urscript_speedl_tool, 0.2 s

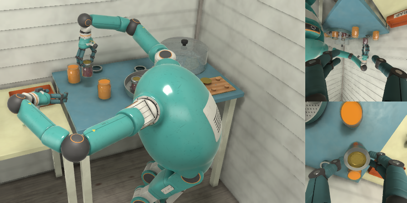R -313 876 1688, -1 100 1, -59 0 -80, 54, tips 0 -35 145, 12 36 146, -12 36 146. L -375 810 1253, 34 35 87, -93 1 37, 77, tips 0 47 146, 12 -46 146, -12 -47 146. Base. Camera 1058, 3 55 83, 100 -5 0

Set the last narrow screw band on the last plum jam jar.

speedl(in_tool([0.085, 0.104, -0.051, 0.00, 0.02, -1.95]), a=5) # right
rq_move(176) # right
set_thumb([0.000, 0.000, 0.000]) # right
set_index([0.000, 0.000, 0.000]) # right
set_middle([0.000, 0.000, 0.000]) # right
speedl(in_tool([0.000, 0.000, 0.000, 0.00, 0.00, 0.00]), a=5) # left
rq_move(100) # left
set_thumb([0.000, 0.000, 0.000]) # left
set_index([0.000, 0.000, 0.000]) # left
set_middle([0.000, 0.000, 0.000]) # left
set_base([0.000, 0.000, 0.00])
